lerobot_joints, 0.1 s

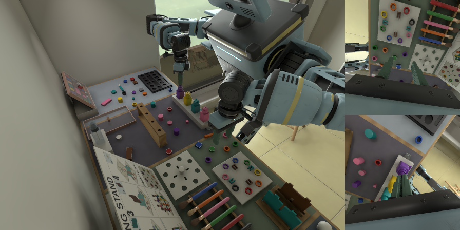R joints 125 40 -89 136 94 -90 138, 344 -134 132, 1 0 -100, -66 -75 -1, 3. L joints 151 66 -112 126 -77 88 -27, 409 303 172, 0 0 -100, 100 10 0, 48. Torso joints 346. Base. Camera 728 603 666, -30 -67 -68, -90 43 -3
{"right_j1.pos": 124.8, "right_j2.pos": 40.0, "right_j3.pos": -88.7, "right_j4.pos": 136.3, "right_j5.pos": 94.1, "right_j6.pos": -90.4, "right_j7.pos": 137.8, "right_grip.pos": 3, "left_j1.pos": 150.8, "left_j2.pos": 66.2, "left_j3.pos": -111.9, "left_j4.pos": 125.9, "left_j5.pos": -77.5, "left_j6.pos": 87.7, "left_j7.pos": -27.4, "left_grip.pos": 44, "t1.pos": 345.9, "forward.pos": 0.0, "left.pos": 0.0, "turn_left.pos": 0.0}

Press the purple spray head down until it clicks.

{"right_j1.pos": 123.1, "right_j2.pos": 40.0, "right_j3.pos": -90.1, "right_j4.pos": 136.2, "right_j5.pos": 91.7, "right_j6.pos": -89.6, "right_j7.pos": 137.7, "right_grip.pos": 6, "left_j1.pos": 150.7, "left_j2.pos": 66.0, "left_j3.pos": -111.9, "left_j4.pos": 125.5, "left_j5.pos": -77.4, "left_j6.pos": 87.6, "left_j7.pos": -27.5, "left_grip.pos": 44, "t1.pos": 345.5, "forward.pos": 0.0, "left.pos": 0.1, "turn_left.pos": 0.0}
